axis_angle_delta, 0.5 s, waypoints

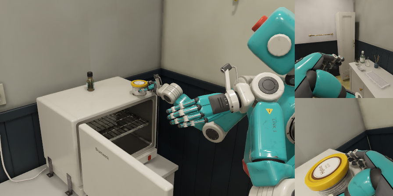R 276 -525 1172, 83 -51 -23, -51 -86 3, 63, tips 10 -13 79, 14 74 79, 2 75 80, -8 75 78, -18 72 65. L 341 72 1345, 60 -59 -54, -79 -56 -26, 63, tips 10 8 81, 14 -69 82, 3 -70 83, -8 -70 80, -19 -69 68. Camera 542 565 1593, -23 -89 -39, -97 25 2

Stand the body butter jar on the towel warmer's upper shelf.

right position: 1.0 -0.6 -0.1; thumb: 0.0 0.1 0.0; index: 0.0 0.0 0.1; middle: 0.0 -0.1 0.0; ring: 0.0 0.0 0.0; little: -0.1 0.2 -0.2
left position: -0.1 0.0 0.0; rotation: -0.53 -0.83 -0.18 0.1
